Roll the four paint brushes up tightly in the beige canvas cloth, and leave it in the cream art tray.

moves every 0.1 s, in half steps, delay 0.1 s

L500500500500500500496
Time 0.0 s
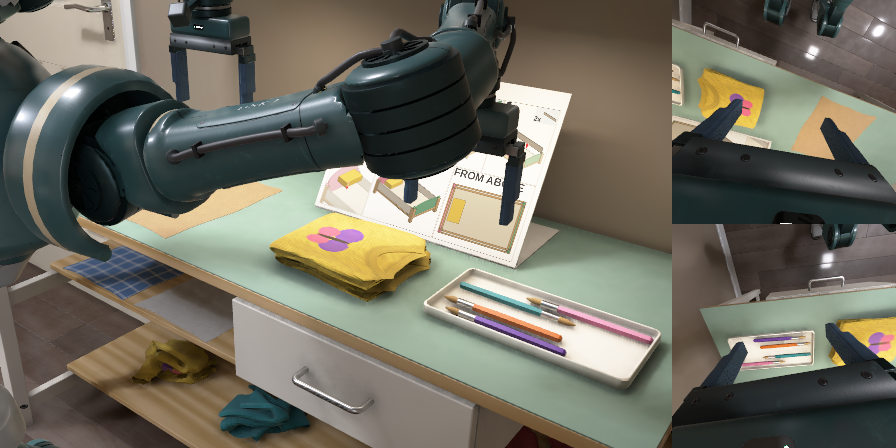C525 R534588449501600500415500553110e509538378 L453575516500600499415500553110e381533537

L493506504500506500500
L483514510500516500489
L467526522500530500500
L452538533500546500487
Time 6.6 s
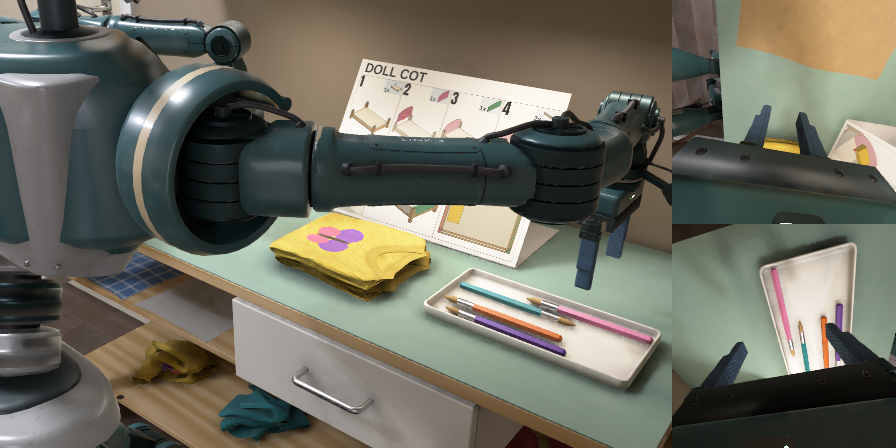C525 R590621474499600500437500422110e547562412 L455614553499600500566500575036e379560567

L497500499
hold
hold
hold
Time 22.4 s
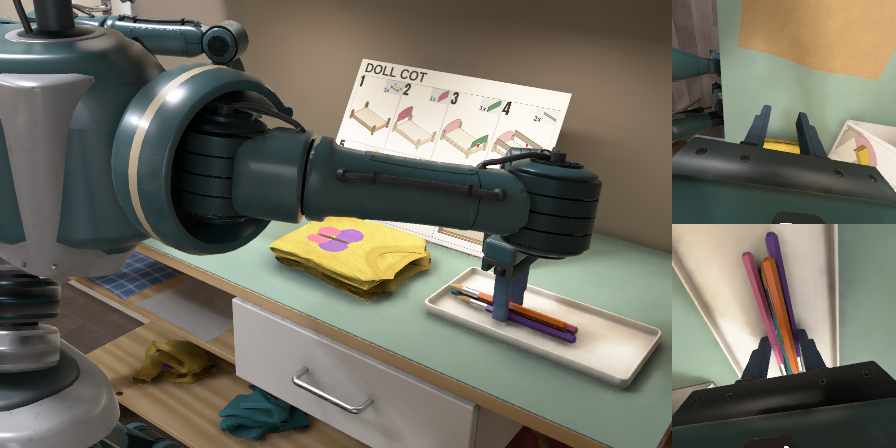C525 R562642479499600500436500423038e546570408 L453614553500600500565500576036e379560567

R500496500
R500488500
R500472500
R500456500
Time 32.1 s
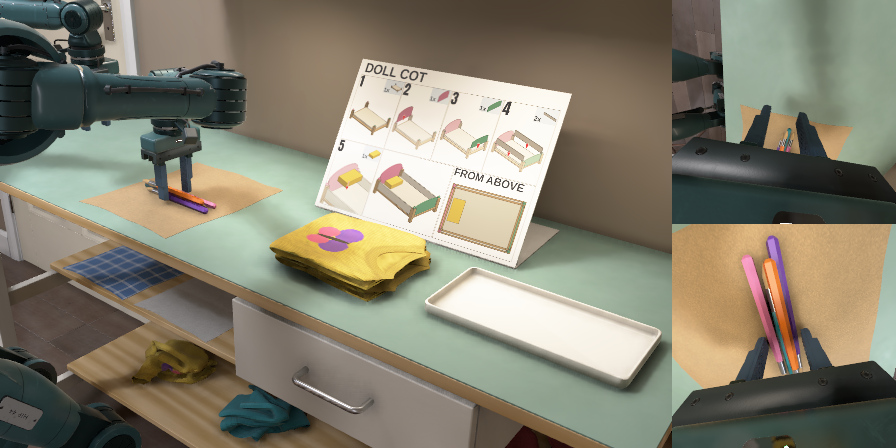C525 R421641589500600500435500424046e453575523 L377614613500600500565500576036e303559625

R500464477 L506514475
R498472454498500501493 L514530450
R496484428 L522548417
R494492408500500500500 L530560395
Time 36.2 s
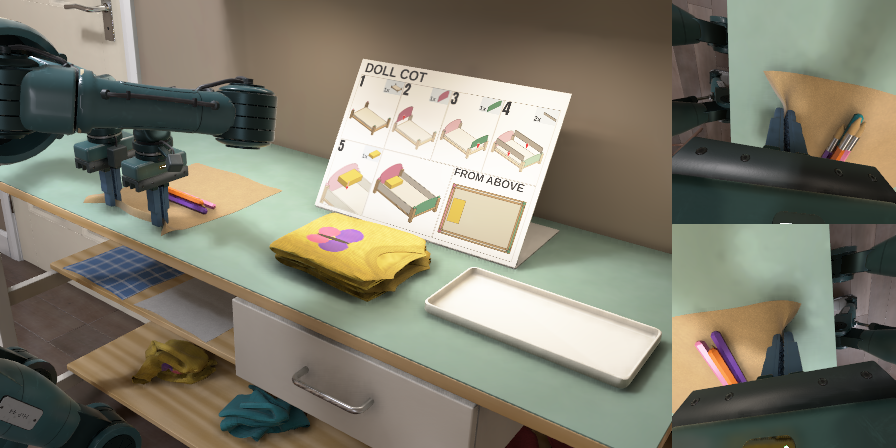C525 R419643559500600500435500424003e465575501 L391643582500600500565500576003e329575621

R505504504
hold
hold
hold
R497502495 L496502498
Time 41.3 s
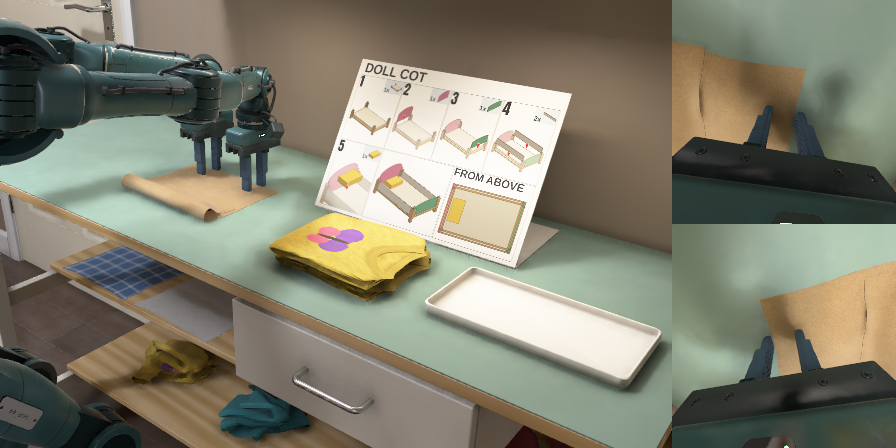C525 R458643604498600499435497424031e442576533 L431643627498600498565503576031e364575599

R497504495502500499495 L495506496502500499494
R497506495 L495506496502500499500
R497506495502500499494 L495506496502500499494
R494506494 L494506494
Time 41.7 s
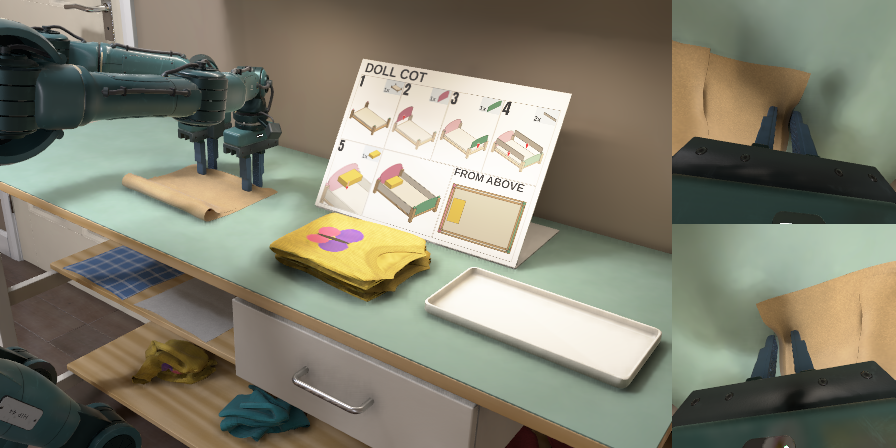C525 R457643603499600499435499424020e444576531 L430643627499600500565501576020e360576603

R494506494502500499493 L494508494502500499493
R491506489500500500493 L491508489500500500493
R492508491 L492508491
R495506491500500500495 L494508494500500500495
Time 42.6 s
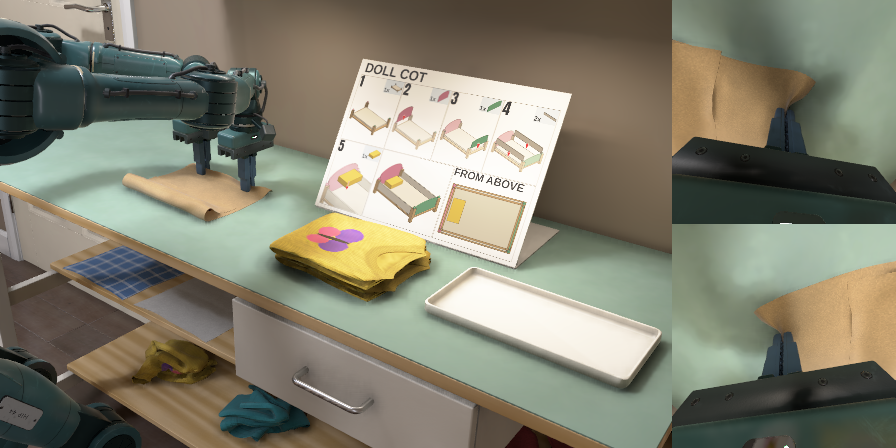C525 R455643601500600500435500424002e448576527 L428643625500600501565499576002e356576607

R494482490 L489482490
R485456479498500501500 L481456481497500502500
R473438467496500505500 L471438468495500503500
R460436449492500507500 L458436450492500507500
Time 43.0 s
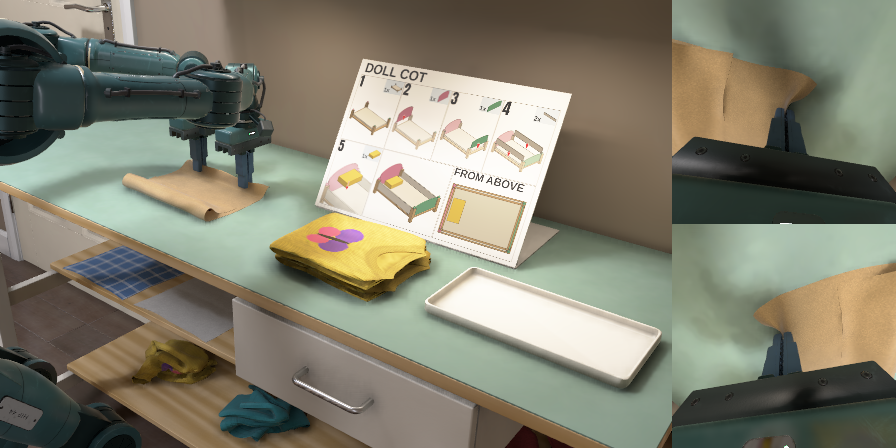C525 R453637598499600499435499424002e453573523 L425637621499600499565501576002e350572612

R447446436489500509500 L446448434491500508500
R437462423487500510500e534484459 L436462424487500510500e454482528
R432476417486500511500e529490459 L429476417486500511500
R428494412480500514500 L427496413482500516500
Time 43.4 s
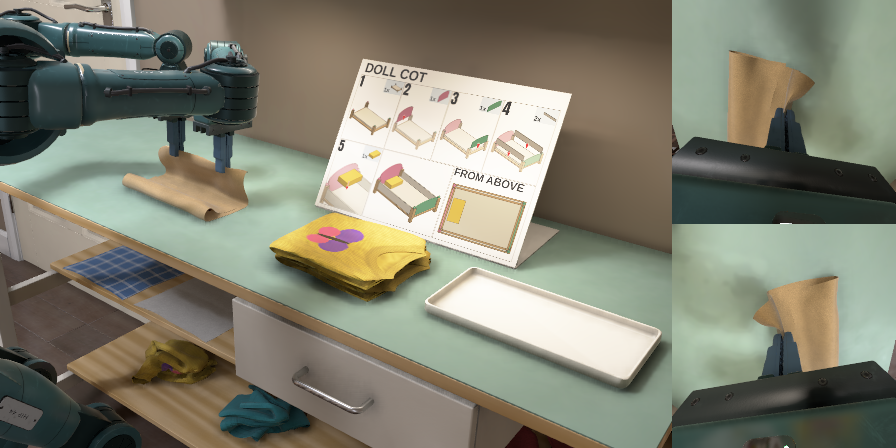C525 R443628587494600494435492424002e459570516 L415627610495600494565508576002e343569617

R430512411478500518500 L427512413479500520500
R435530420476500519500 L434530421477500521500
R441542428476500519500 L441542428476500519500
R453544442482500516500 L452546443482500516500
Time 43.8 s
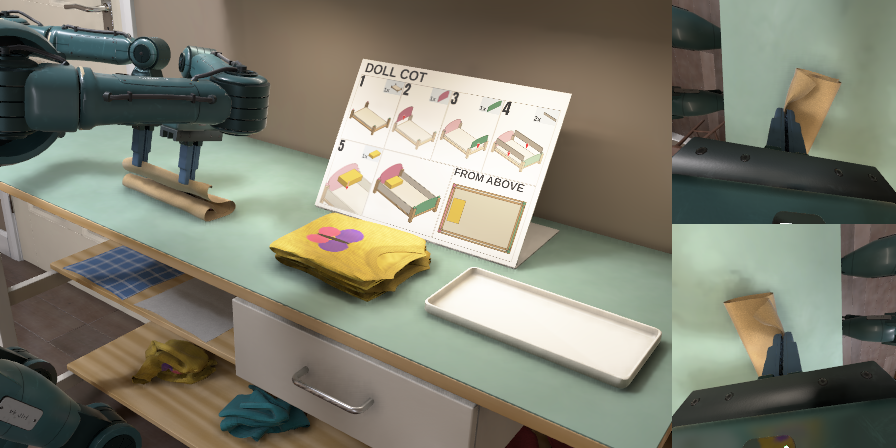C525 R428629569483597481437475427002e462573509 L401629593483597481563525573002e336572619

R463540454486500511500 L463542457487500513500
R473530467e501514490 L473532467e490516499
R480522475497500502512 L478520476497500502512
R487510482 L485510483
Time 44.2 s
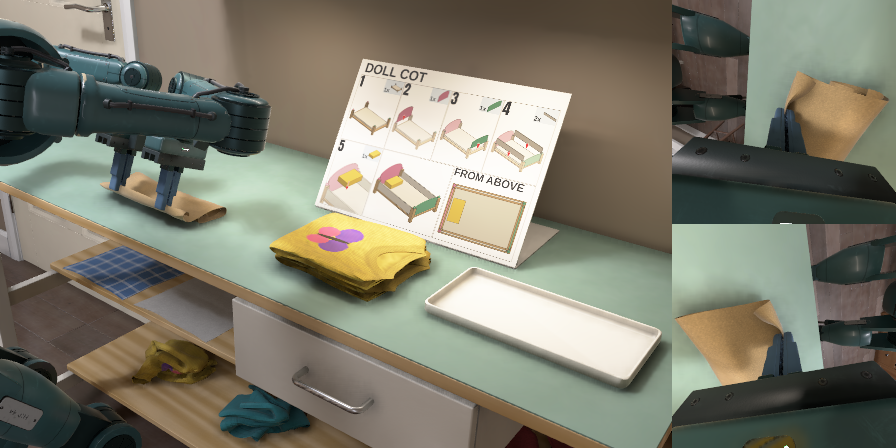C525 R420637560475593471440462430002e462579507 L392637583475593472560538570002e334579619

R490504487500500500517 L490504487500500500514
R493492492 L494494490
R494484494503500498504 L494482494503500498500
R496468500507500496500 L493464504506500494500
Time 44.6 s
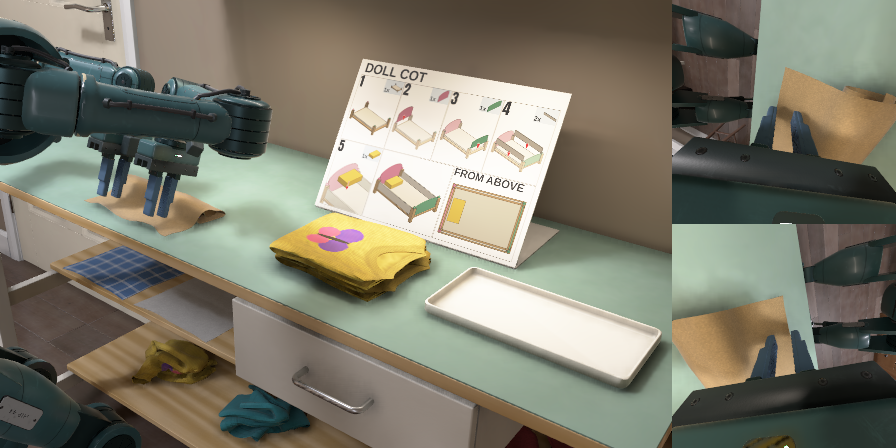C525 R417638557475593471440462430021e463580505 L389638580475593472561538570021e332579619

R497460511509500492513 L488452519509498492500
R498470536513500487500 L481450549514500489500
R498486559517500485519 L474454581517500485500
R502496573520500486500 L470458602518500484500
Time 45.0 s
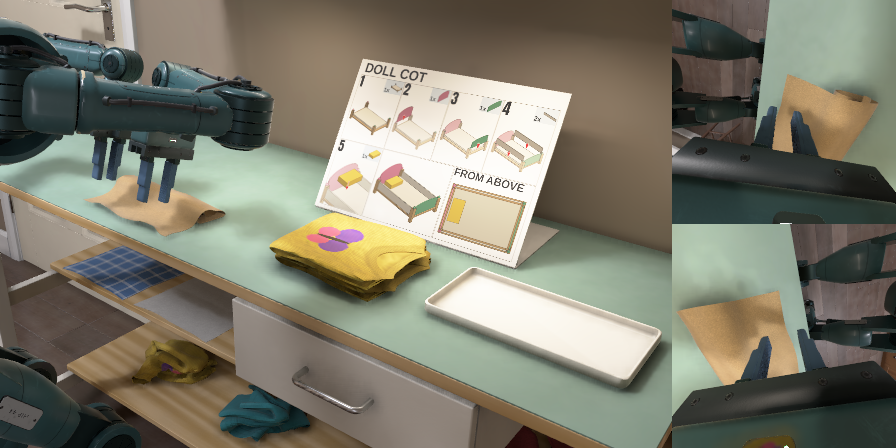C525 R417631561482596479437473427042e462576508 L386628587482596480563527573021e323572623

R503498578520500486520 L469458607518500484500e422462514
R504498580520500483500 L469458607518500484500e428462508
R503500575518500484513e477480539 L470460605520500486500
R502500562515500486500e478484534 L474468585516500488500
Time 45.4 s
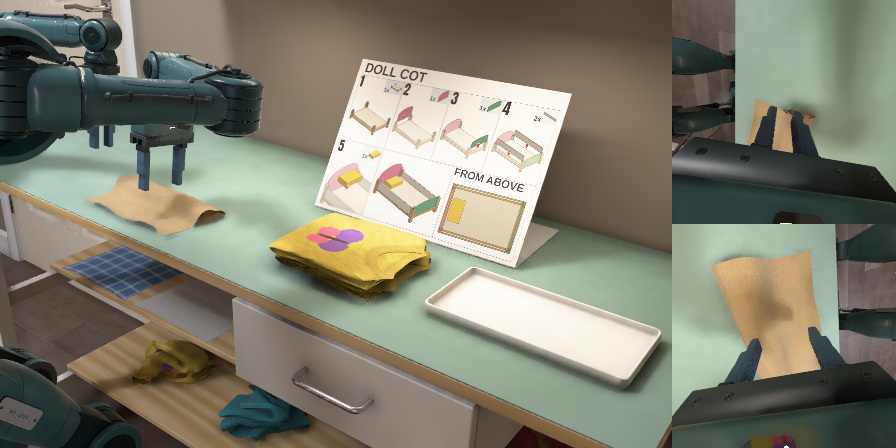C525 R417631577494600493435490425071e457573517 L380619609494600493565509576021e307565626

R504498545513500490500 L483476561511500491500
R502500522 L491488531
L497496511
R500500500 L500500500503500501500
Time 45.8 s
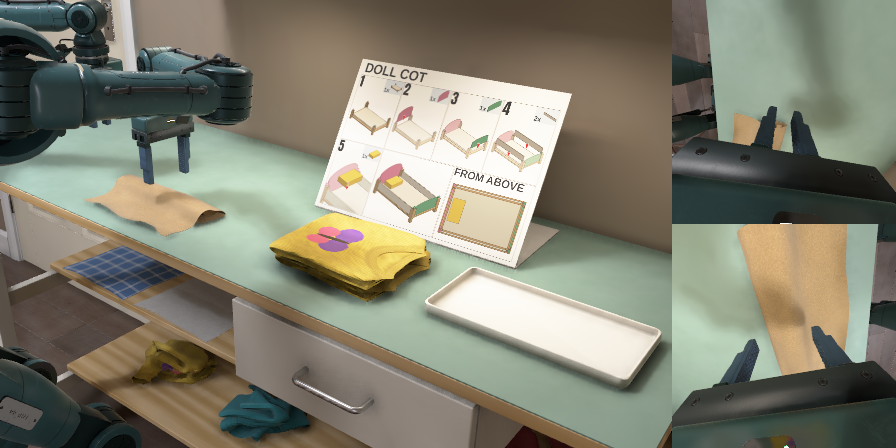C525 R418630585499600500435499424074e455572520 L377615620500600499565501576021e302563625

hold
hold
R499510498498500501500
R498520497497500502500
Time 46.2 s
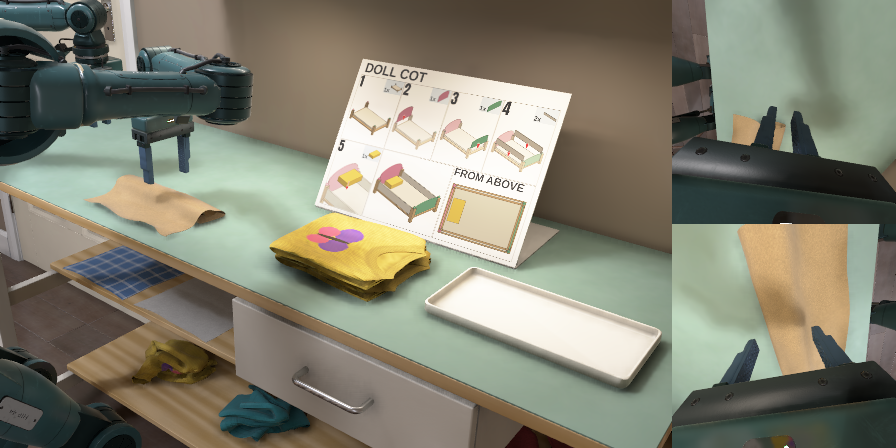C525 R418630585499600500435499424074e455572520 L377615620499600500565500576021e302563625

R496530498497500502500
R496536498497500502500
R499538498
R500534500499500503500
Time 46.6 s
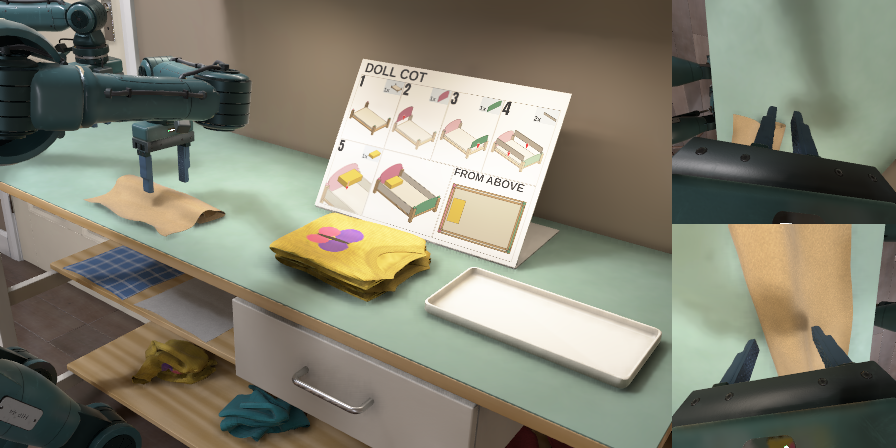C525 R417636585498600497435497424074e455575521 L377615620499600500565500576021e302563625

R500526500
R500518500498500501492
R500510500
R502504503500500500481
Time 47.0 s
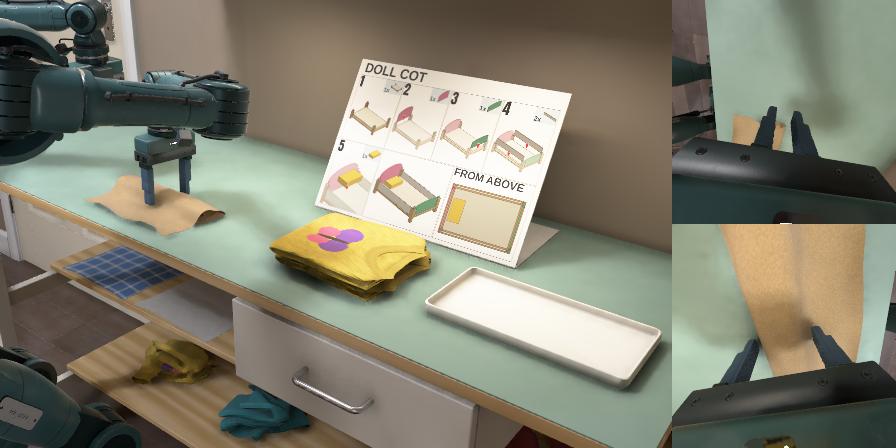C525 R418642585497600496435495424071e454578521 L377615620499600500565500576021e302563625

R503502505502500499500
R504500507503500498490
R506500506503500498490
R507500508503500498490
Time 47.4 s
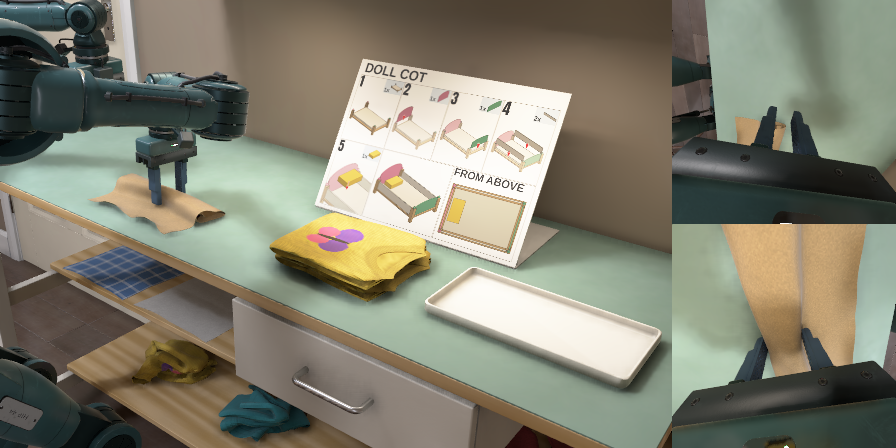C525 R418642586497600497435496424048e454578521 L377615620499600500565500576021e302563625

R507502508501500497490
R504502507501500497490
R506502506503500498490
R506502506503500498490
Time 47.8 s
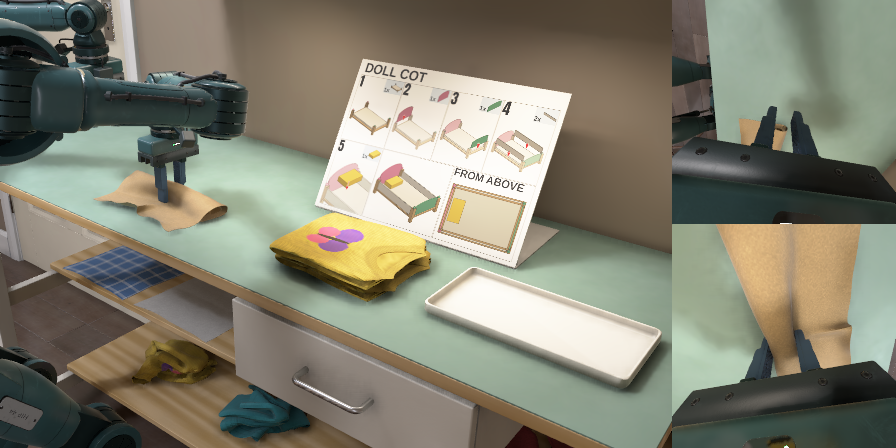C525 R419642587499600498435498424029e453578521 L377615620499600500565500576021e302563625

R505504504502500499490
R509506506502500499490
R507506503500500500490
R502510499499500498490
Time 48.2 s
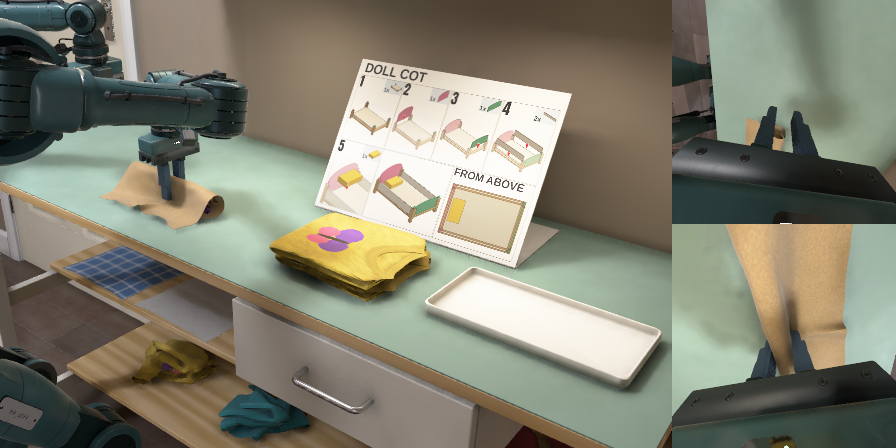C525 R420641588500600501435500424020e453578521 L377615620499600500565500576021e302563625

R501514497499500498491
R502514499498500501492
R502510496498502501492
R501510497498502501492
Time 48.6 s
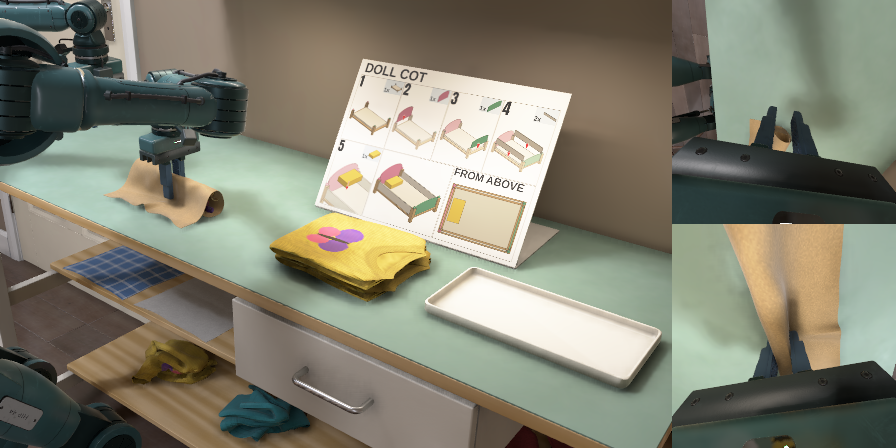C525 R420641588500600501435501424016e453578521 L377615620499600500565500576021e302563625

hold
R501510497500500500500
R501506497
R502498499
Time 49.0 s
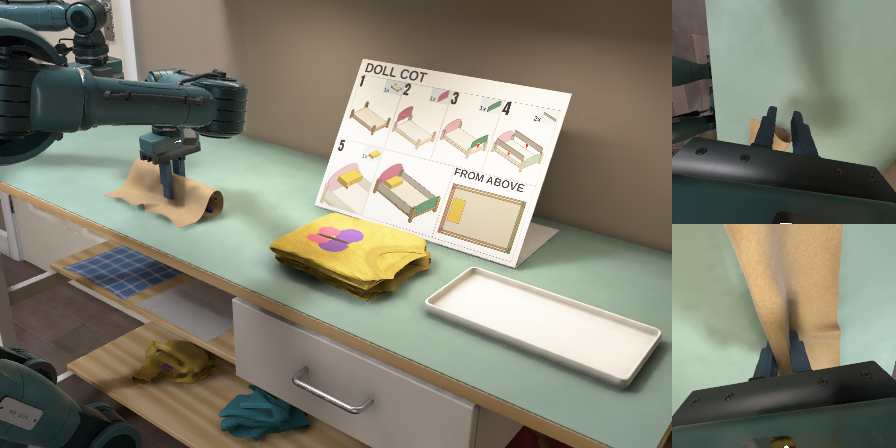C525 R420641588500600500435500424016e453578521 L377615620499600500565500576021e302563625

R500482500
R500460500
R500434500e507462503
R500418500
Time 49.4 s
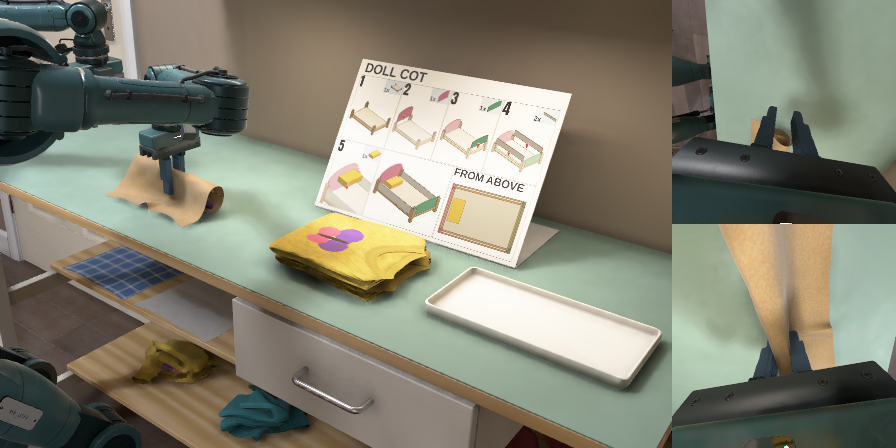C525 R420638588500600500435500424016e454576521 L377615620499600500565500576021e302563625

R500410500
R503412498
R519422489
R538438477
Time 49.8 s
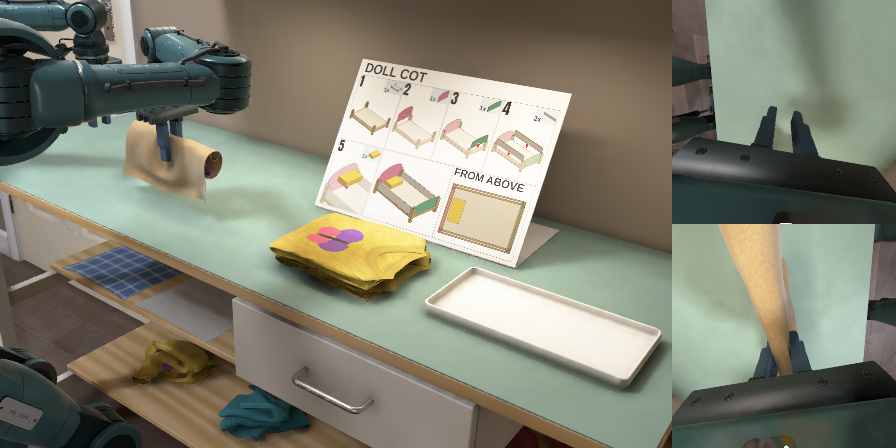C525 R420620588500600501435500424016e455567521 L377615620499600500565500576021e302563625

R562460463
R580478454e542482437
R592492447498498501500
R595496445
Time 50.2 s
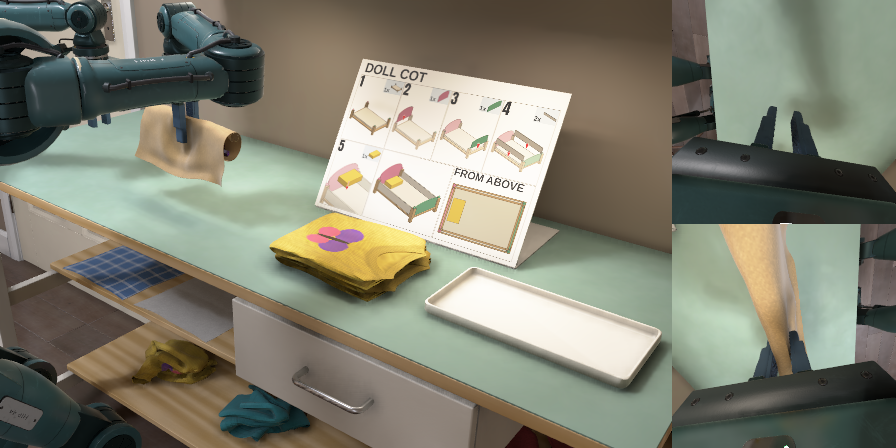C525 R432610581500600501435500424016e462562512 L377615620499600500565500576021e302563625

R596500442
R594500443
R592500444
R595500445499498498500
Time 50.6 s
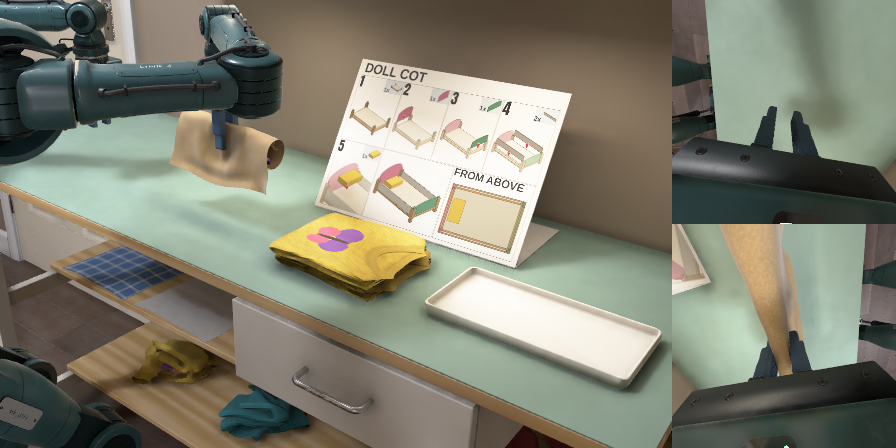C525 R452610569499600500436500424016e469562496 L377615620499600500565500576021e302563625

R597500444e514494431
R595500445e509494438
R595500445e507496442
R595500445e504498449
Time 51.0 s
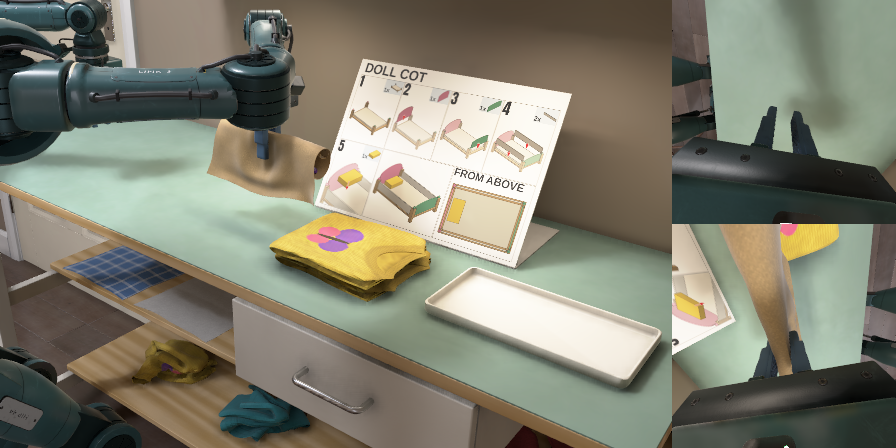C525 R472610556500600500436500423016e472562482 L377615620499600500565500576021e302563625

R597500444e502498452
R595498445
R594500446502498499500
R595500445
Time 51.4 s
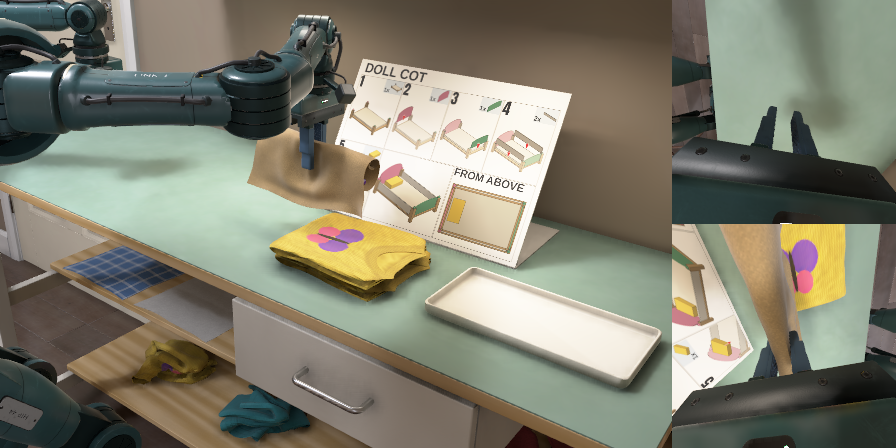C525 R494610543500600500436500423016e472562471 L377615620499600500565500576021e302563625

R597502444
R595506445
R590510448
R583514452499498498500
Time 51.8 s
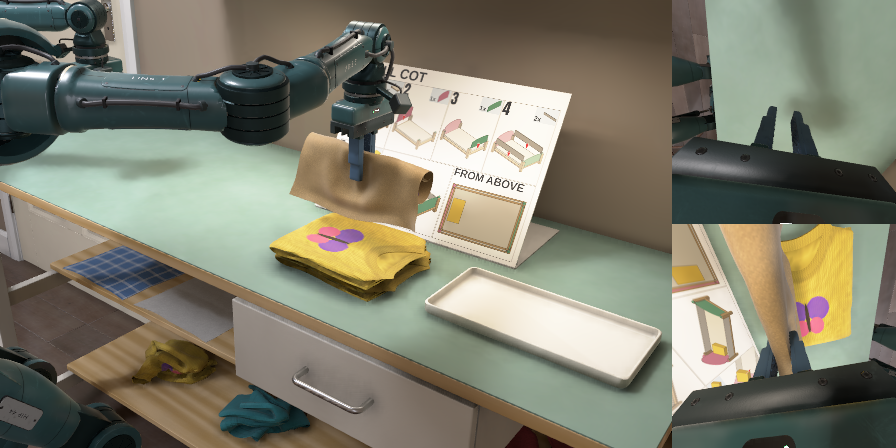C525 R514611530499600501437500422016e472562469 L377615620499600500565500576021e302563625

R564512464e501496513
R544510476e500496512
R523504491e500496507
hold
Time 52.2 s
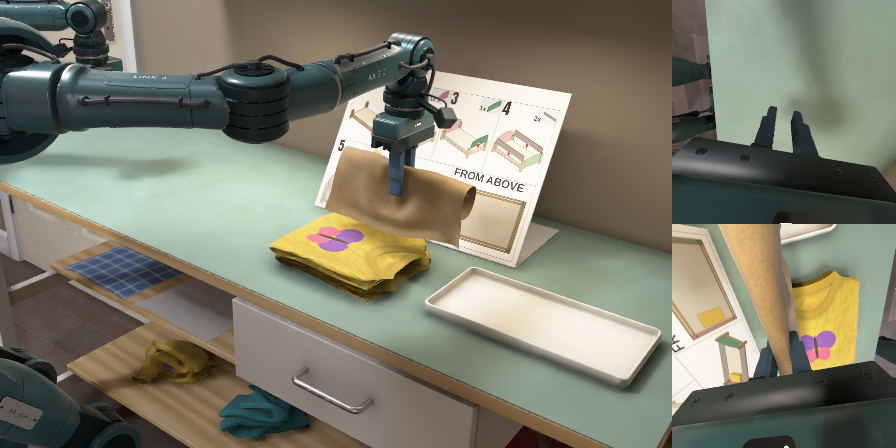C525 R525613523500600500438500422016e472562471 L377615620499600500565500576021e302563625

hold
hold
hold
B500499500
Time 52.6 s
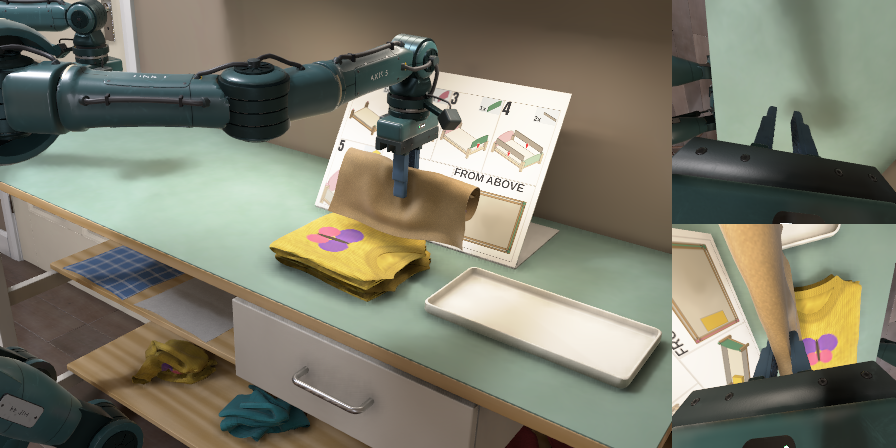C525 R526613523500600500438500422016e472562471 L377615620499600500565500576021e302563625

B500496500
B500491500
L500500500 B501486500
B501481500
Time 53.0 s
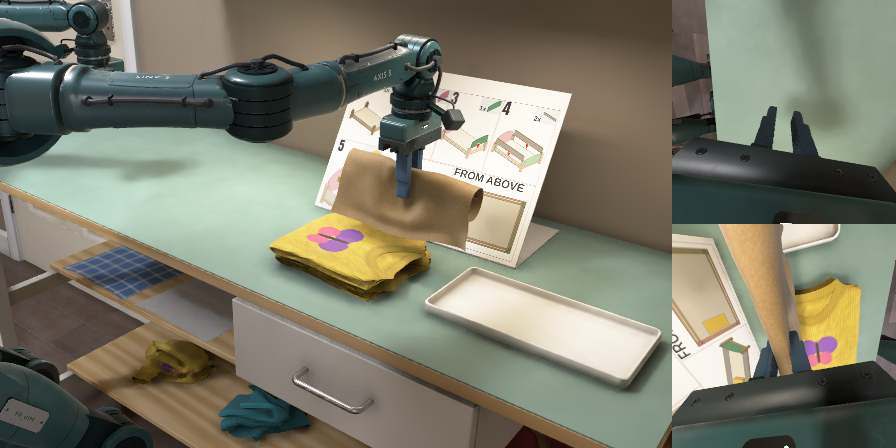C525 R528613522500600500438500422016e473562470 L379615619499600500565500576021e303563624

B501477500
B501473500
B501470500
B501467500
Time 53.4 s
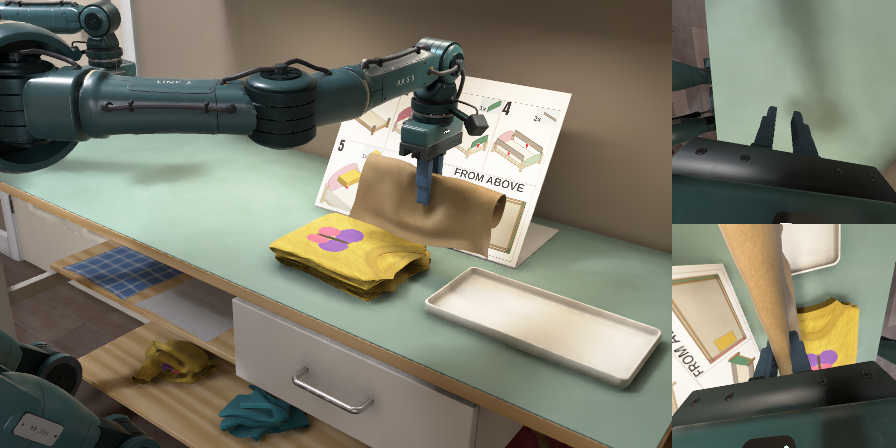C525 R537613514500600500438500422016e483562463 L388615612499600500565500576021e313563617

B501465500
B501463500
B501462500
B501461499
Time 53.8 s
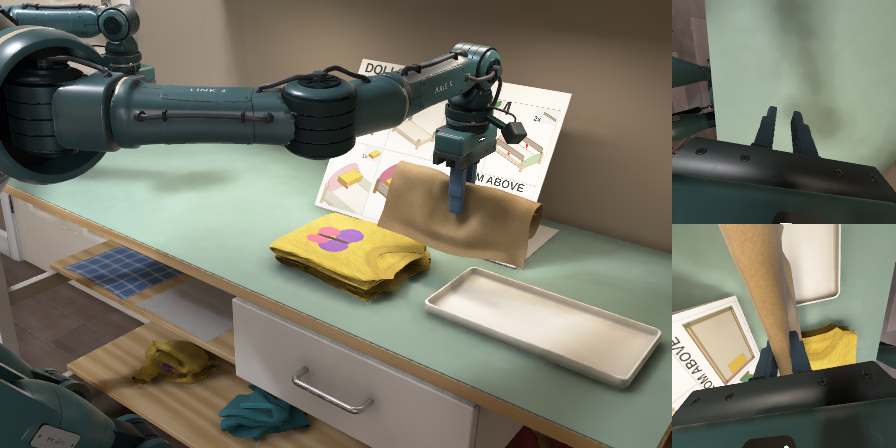C525 R549613505500600500438500422016e495562453 L400615602499600500565500576021e325563607

B501461499
B502462500
B502464500
B501466500
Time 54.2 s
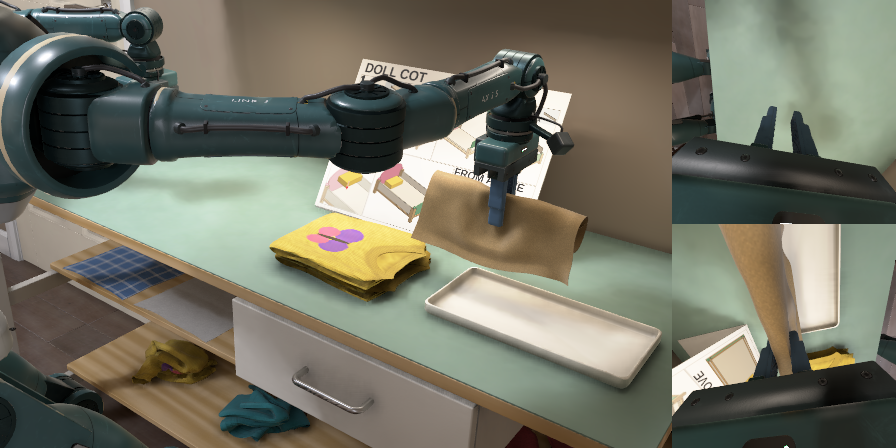C525 R561613496500600500437500422016e505562445 L411615593499600500565500576021e335563599

B501468500
B501470500
R500500500 B501474500
B501478500
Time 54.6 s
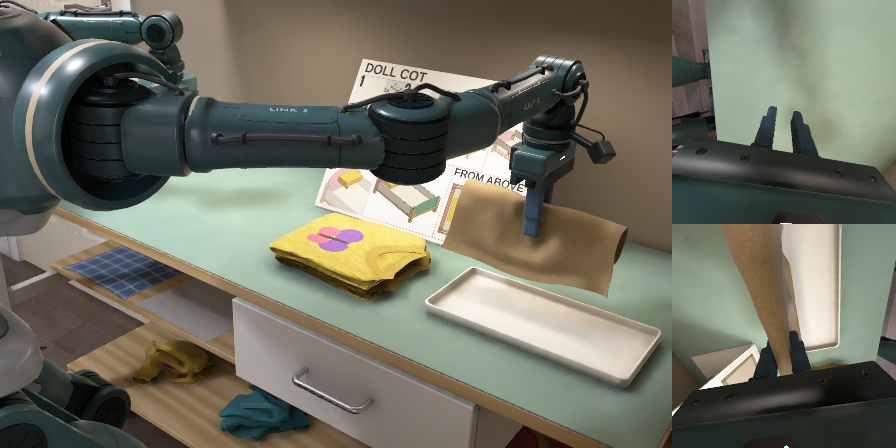C525 R571613487500600500437500422016e515562436 L422615585499600500565500576021e346563591

B501483500
B500488500
B500492500
hold
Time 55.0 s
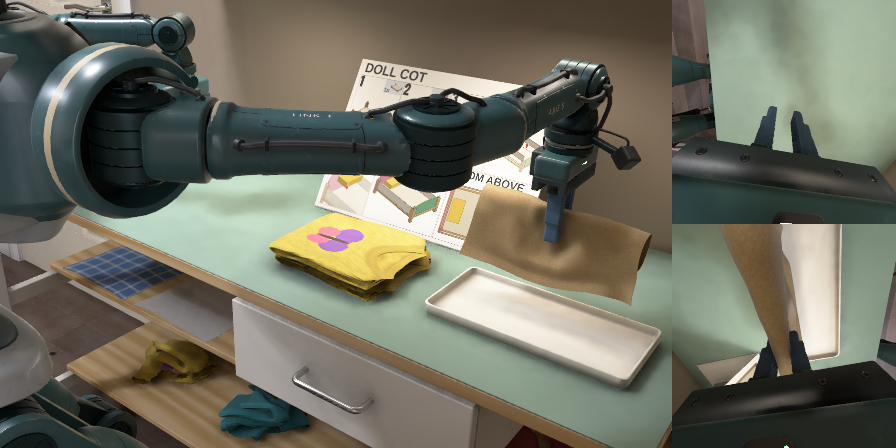C525 R576613483500600500437500422016e521562432 L427615580499600500565500576021e352563586

hold
hold
hold
hold
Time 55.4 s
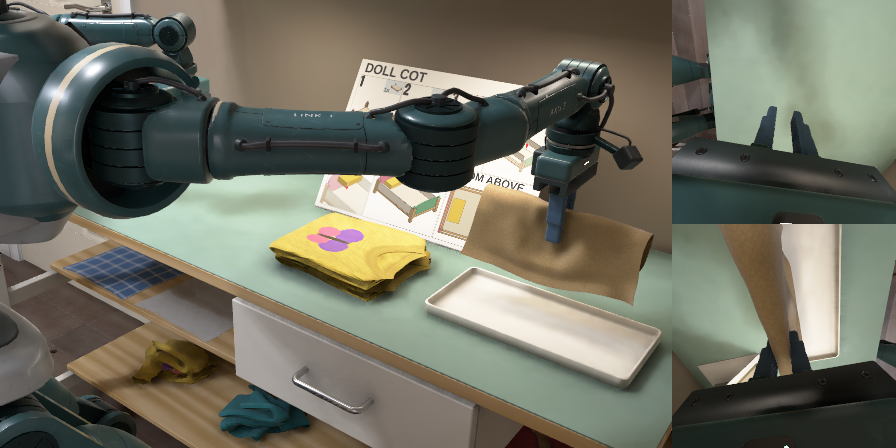C525 R576613483500600500437500422016e522562431 L427615580499600500565500576021e352563586

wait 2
R503516498
R508534498500502500500
R509554495
R508562493500502500500
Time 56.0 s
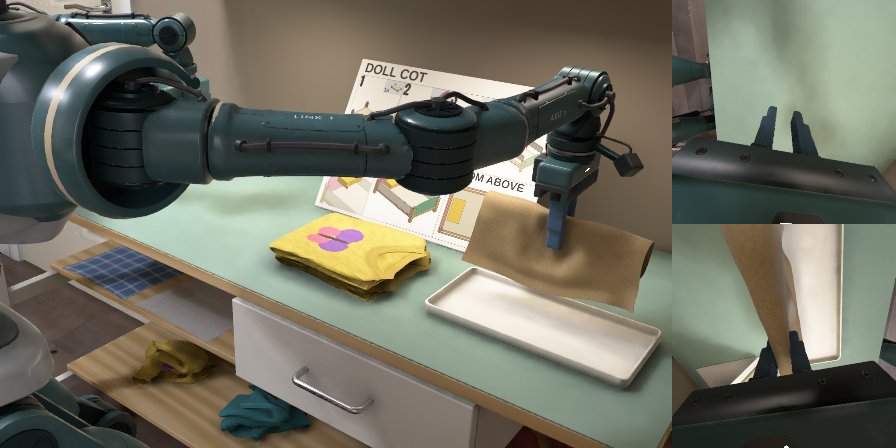C525 R577617482500600500437500422016e522563431 L427615580499600500565500576021e352563585

R498564485
R488556479
R479544473
R475536471
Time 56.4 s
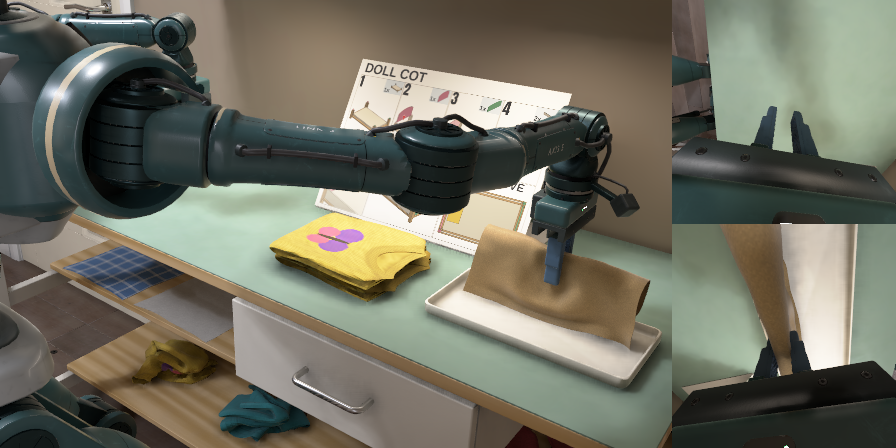C525 R577630480500600500436500423016e522568429 L427615580499600500565500576021e352563585

R473532467
R473528467
R476526468
R480522475
